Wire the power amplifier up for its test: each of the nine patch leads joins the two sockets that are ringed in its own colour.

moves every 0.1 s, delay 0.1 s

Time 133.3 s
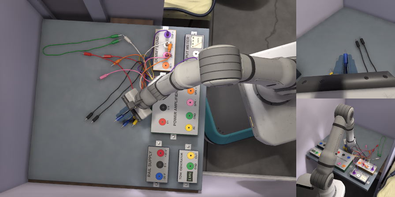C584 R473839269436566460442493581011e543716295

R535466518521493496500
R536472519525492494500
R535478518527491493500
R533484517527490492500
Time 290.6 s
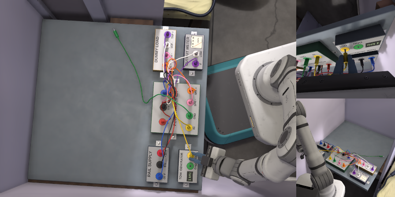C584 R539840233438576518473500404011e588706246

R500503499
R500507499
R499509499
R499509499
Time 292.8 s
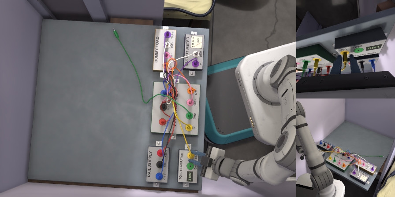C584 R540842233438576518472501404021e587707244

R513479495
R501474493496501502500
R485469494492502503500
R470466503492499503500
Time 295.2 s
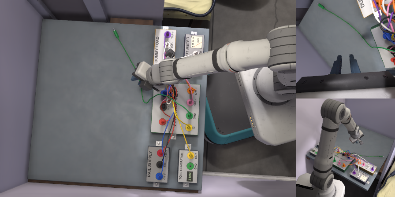C584 R488815302453588503580543458021e577693300

R486505534519483492500
R486507534520483492500
R485508536522482491500
R485509536522482490500
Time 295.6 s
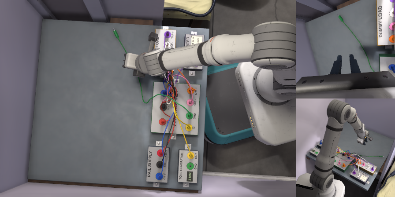C584 R482818317461590517591541493021e569697303

R485511536522482489500
R485515537522483489500
R486518536521484488500
R488522532518487489500
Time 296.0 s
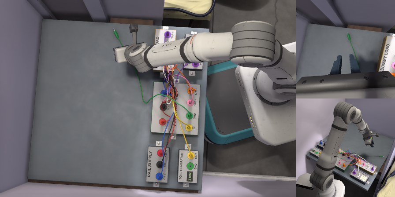C584 R475823333468587536593522529021e558704305

R490525527514490491500
R494524517508495494500
R497519508503499496500
R499510503
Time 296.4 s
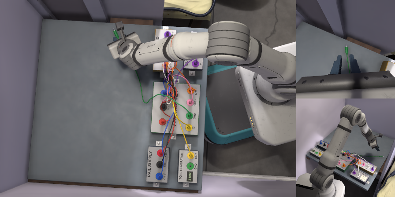C584 R471833344474583549589502545021e546713308

hold
hold
hold
hold
R496505509504500502500
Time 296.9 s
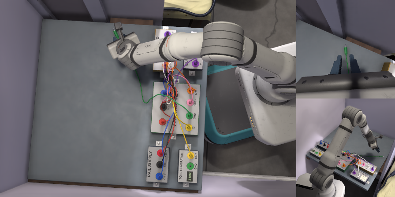C584 R470836345475583550589500545021e544715308

R492511519509500504500
R490518520513500506500
R492522515514500507500
R495526508513500507500
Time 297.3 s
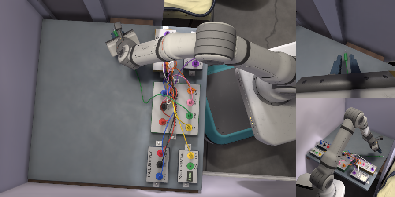C584 R468840351471575559589499545021e539721309

R497527504510500506500
R499523502506500503500
R500517500
R501511500
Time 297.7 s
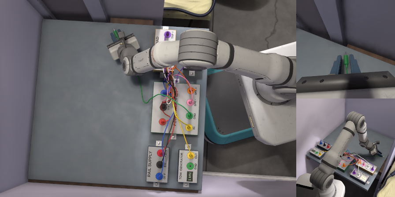C584 R466851354466564569589500545021e531732308

R500506500
hold
hold
R501499500500500500479
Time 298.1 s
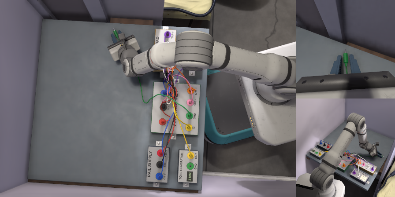C584 R466854354466563569589500545021e529734308

hold
R500500500
hold
hold
hold
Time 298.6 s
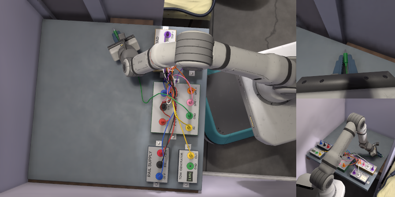C584 R466854354466563569589500545011e529734308

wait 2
R500490497500500501500
R501479493499499502500
R504469485498499503500
R507465477496500504500
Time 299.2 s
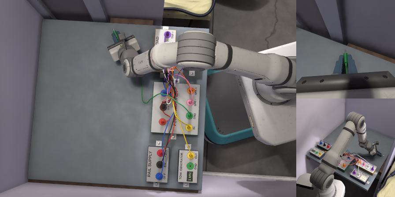C584 R466850352464563569589501545011e532731308

R512465468493502504500
R516467461490504504500
R519471457487505505500
R520475455485506505500
